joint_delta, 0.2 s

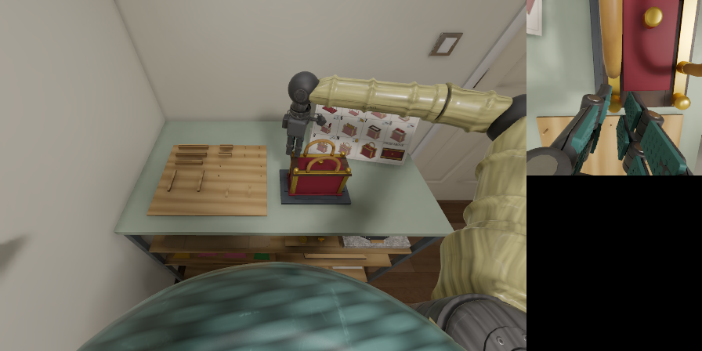R joints 93 55 85 116 90 87 0, 661 -221 179, 0 0 -100, -88 47 0, 18. Torso joints 699. Base. Head -10 51. Camera 126 -14 722, 62 -11 -78, -17 -99 0

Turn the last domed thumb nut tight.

R482500513499491504246500 T508 B500500500
